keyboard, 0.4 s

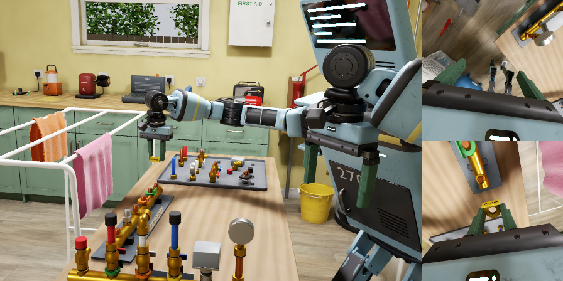R -185 405 1313, 1 100 1, -97 0 24, 33. L 224 233 611, 0 100 0, -50 0 87, 110. Base. Camera 556, 1 25 97, 100 -4 0

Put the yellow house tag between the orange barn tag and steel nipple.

R> a5 f4 s45 q16 x11
